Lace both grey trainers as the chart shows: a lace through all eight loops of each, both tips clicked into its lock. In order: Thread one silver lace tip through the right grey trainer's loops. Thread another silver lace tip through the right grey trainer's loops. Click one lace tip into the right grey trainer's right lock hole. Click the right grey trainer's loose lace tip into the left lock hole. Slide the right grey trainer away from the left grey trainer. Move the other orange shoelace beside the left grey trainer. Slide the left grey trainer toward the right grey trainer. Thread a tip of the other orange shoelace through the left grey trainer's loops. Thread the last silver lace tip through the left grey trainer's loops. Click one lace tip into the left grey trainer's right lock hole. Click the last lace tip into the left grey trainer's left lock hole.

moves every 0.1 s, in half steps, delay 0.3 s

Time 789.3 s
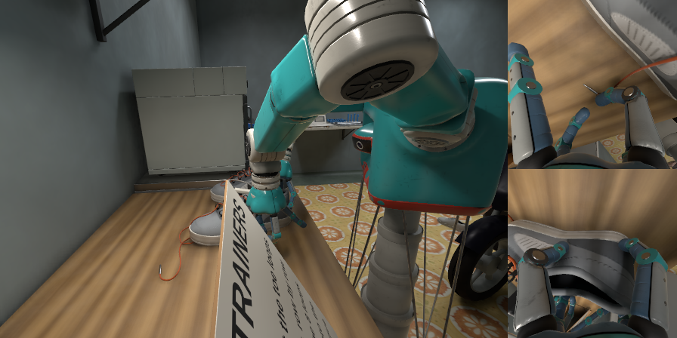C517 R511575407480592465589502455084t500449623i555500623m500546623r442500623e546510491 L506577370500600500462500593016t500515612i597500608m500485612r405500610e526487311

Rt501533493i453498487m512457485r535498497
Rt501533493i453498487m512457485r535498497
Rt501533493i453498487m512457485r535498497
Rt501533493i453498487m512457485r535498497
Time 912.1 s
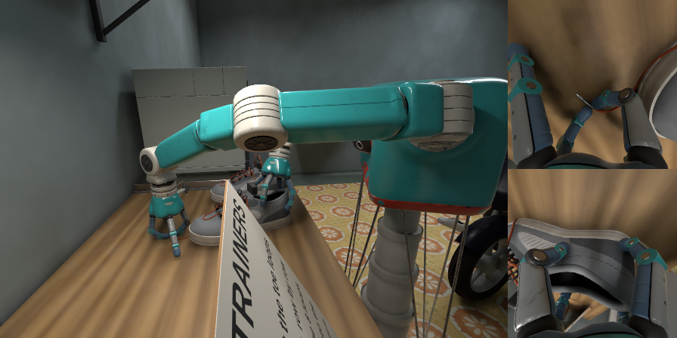C517 R510575407480591464590502457083t500450623i556500623m500547623r444500623e547520494 L443589391500600500589500546002t500508611i596500608m500492611r404500609e503510359

Rt501529494i451502487m510454484r536502496 L503502499r504500503
Rt501529494i451502487m510454484r536502496 L503496499i498500502
Rt501529494i451502487m510454484r536502496 L502490501
Rt501529494i451502487m510454484r536502496 L502486501
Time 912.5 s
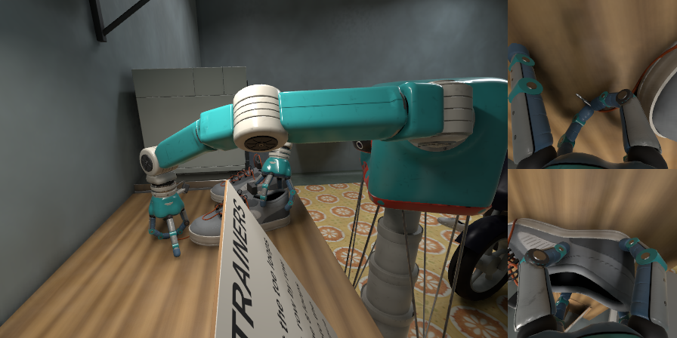C517 R510575407480591464590502457083t500450623i556500623m500547623r444500623e547520494 L443589391500600500589500546000t500506610i596500609m500493611r405500610e503511359

Rt501529494i451502487m510454484r536502496 L502478501m500506495r502500502
Rt501529494i450502486m510454484r536502496 L503472499t500495497i499500501m500507495
Rt501529494i451502487m510454484r536502496 L501466498t500495496m500508494r503500502
Rt501529494i451502487m510454484r536502496 L500464500
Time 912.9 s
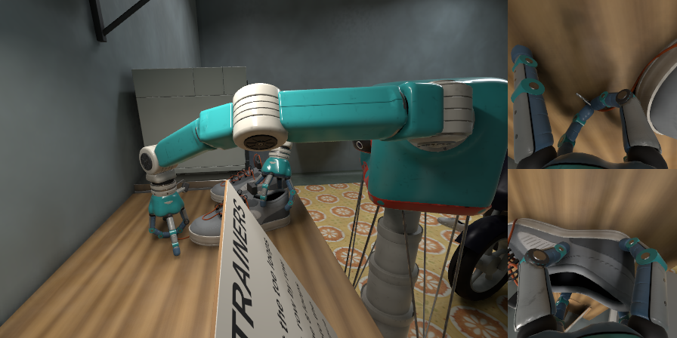C517 R510575407480591464590502457083t500450623i556500623m500547623r444500623e547520493 L443587391500600500589500546000t500506611i594500611m500493611r408500612e503509359

Rt501529494i451502487m510454484r536502496 L502468501t500493495i499500501m500510492r502500502
Rt501529494i451502486m510454484r536502496
Rt501529494i450502486m510454484r536502496 Lt500492494i498500501m500512491r502500502
Rt501529494i451502487m510454484r536502496 L501498498m500512490r499500499
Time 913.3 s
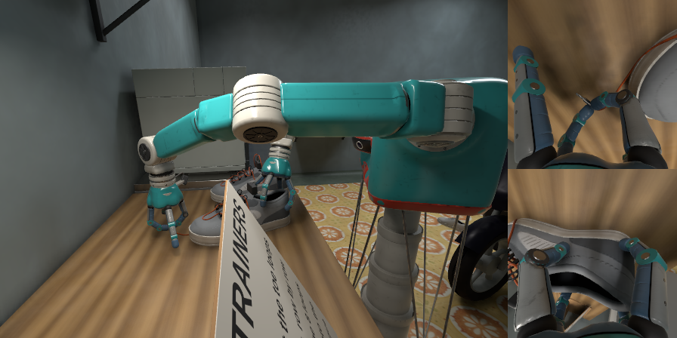C517 R510575407480591464590502457083t500450623i556500623m500547623r444500623e547520494 L443582391500600500589500546000t500506611i593500612m500493611r411500614e503506358

Rt501529494i451502487m510454484r536502496 Lt500491493i499500501m500513489
Rt501529494i451502487m510454484r536502496 L501492503i496500503m500514489
Rt501529494i451502486m510454484r536502496 L502484513t500491492m500515488r498500499
Rt501529494i451502487m510454484r536502496 L502468529t500490492i498500502m500516487
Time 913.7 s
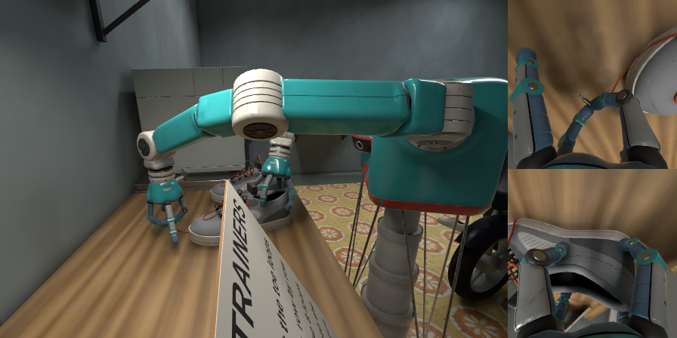C517 R510575407480591464590502457083t500450623i556500623m500547623r444500623e547520494 L443580391500600500589500546000t500506611i590500613m500493611r412500615e503505357

Rt501529494i451502487m510454484r536502496 L503446550t500489491i498500501m500516486
Rt501529494i451502487m510454484r536502496 L506428566501500503500
Rt501529494i451502487m510454484r536502496 L511420570504500506500t500489490m500518484r501500501
Rt501529494i450502486m510454484r536502496 L518416568509498512500t500488490i497500502
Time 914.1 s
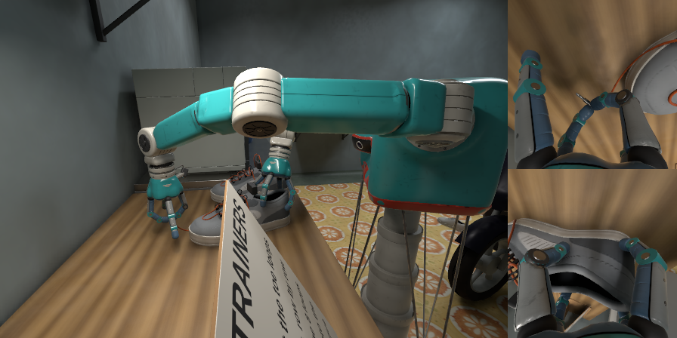C517 R510575407480591464590502457083t500450623i556500623m500547623r444500623e547520494 L443575395500600500589500546000t500506611i588500615m500493611r411500615e503502361

Rt501529494i451502486m510454484r536502496 L530416558517498519500t500488489i496500502m500519483
Rt501529494i451502487m510454484r536502496 L543416552524500528500e524416440
Rt501529494i450502486m510454484r536502496 L551414548529500532500t500487488i497500502m500520481e533416433
Rt501529494i451502487m510454484r536502496 L553414549530500534500
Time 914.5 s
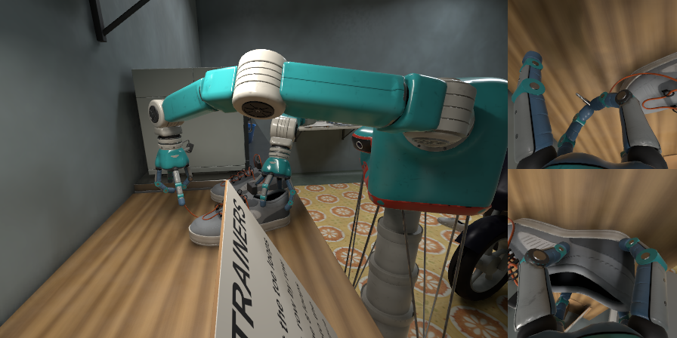C517 R510575407480591464590502457083t500450623i556500623m500547623r444500623e547520494 L445561409496600503588502547000t500506611i586500617m500493611r411500615e505495364

Rt501529494i451502487m510454484r536502496 L554414549532500535500t500486487i498500501m500522479r501500501
Rt501529494i451502486m510454484r536502496 L554414549531500532500
Rt501529494i451502486m510454484r536502496 L551416548530498530500t500485486i498500501m500523477r502500501
Rt501529494i451502487m510454484r536502496 L541412545526498528500
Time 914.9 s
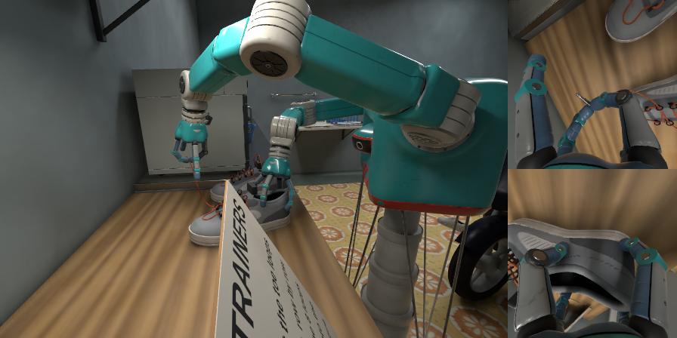C517 R510575407480591464590502457083t500450623i556500623m500547623r444500623e547520494 L454543420473594522586514549000t500506611i582500619m500493611r412500615e511478352

Rt501529494i451502487m510454484r536502496 L526406539522498523500t500484485i498500501m500524476r501500501e529456496
Rt501529494i451502486m510454484r536502496 L509400535517496519500i498500501m500524475r504500502
Rt501529494i451502486m510454484r536502496 L497394533514494516500t500483484i497500501m500525474
Rt501529494i451502487m510454484r536502496 L491392531510494512500
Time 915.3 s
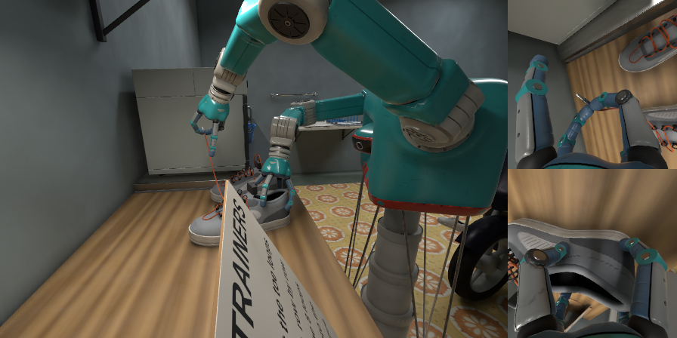C517 R510575407480591464590502457083t500450623i556500623m500547623r444500623e547520494 L464522432451577541581523554000t500505611i580500620m500493612r414500617e520464345

Rt501529494i451502487m510454484r536502496 L489390530509494510500i498500501m500526473r504500502
Rt501529494i451502487m510454484r536502496 L490394528509494510500t500483483r505500503e518474528
Rt501529494i451502487m510454484r536502496 L490402526509494510500e518474528
Rt501529494i451502487m510454484r536502496 L492412523509494510500
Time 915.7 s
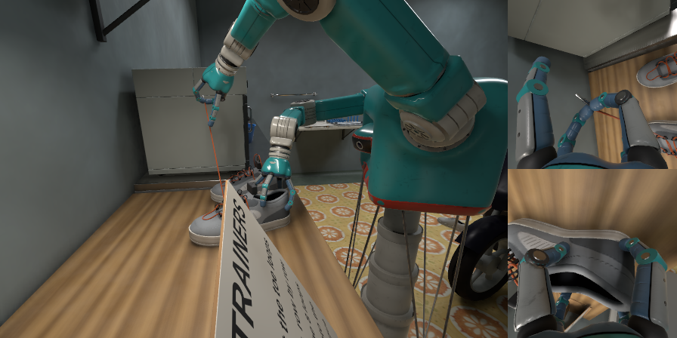C517 R510575407480591464590502457083t500450623i556500623m500547623r444500623e547520494 L463499439441567546576526559000t500505611i576500621m500493612r418500619e523458349

Rt501529494i450502486m510454484r536502496 L496434518505496508500
Rt501529494i451502487m510454484r536502496 L497460509502498505500
Rt501529494i452502487m510454484r536502496 L501480504
Rt501529494i451502487m510454484r536502496
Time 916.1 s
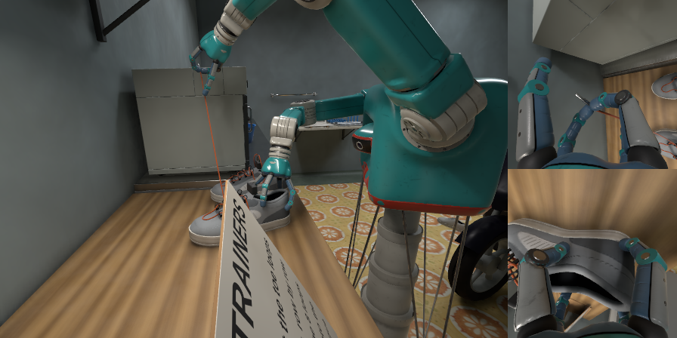C517 R510575407480591464590502457083t500450623i556500623m500547623r444500623e547520494 L461480444435560547572527564000t500505611i576500622m500493612r423500622e526454354

Rt501529494i451502487m510454484r536502496
Rt501529494i451502487m510454484r536502496
Rt501529494i451502487m510454484r536502496 L501496498
Rt501529494i451502487m510454484r536502496
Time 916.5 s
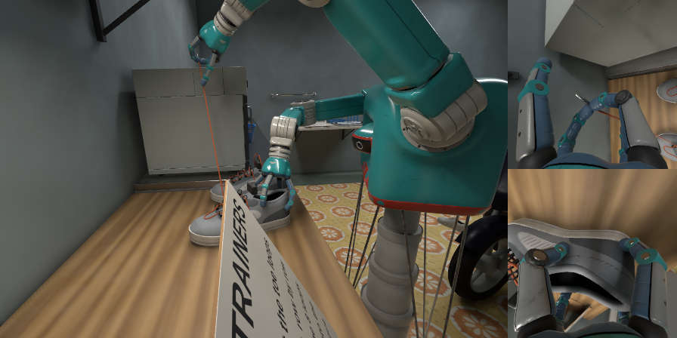C517 R510575407480591464590502457083t500450623i556500623m500547623r444500623e547520494 L461477445434559548571528565000t500505611i576500622m500493612r423500622e526454355

Rt501529494i451502487m510454484r536502496
Rt501529494i451502487m510454484r536502496
Rt501529494i451502487m510454484r536502496
Rt501529494i451502487m510454484r536502496 L501504496501496498500
Rt501529494i451502487m510454484r536502496 L499518491503486491500
Rt501529494i451502487m510454484r536502496 L495540483505470481500
Rt501529494i451502487m510454484r536502496 L489570471508448467500
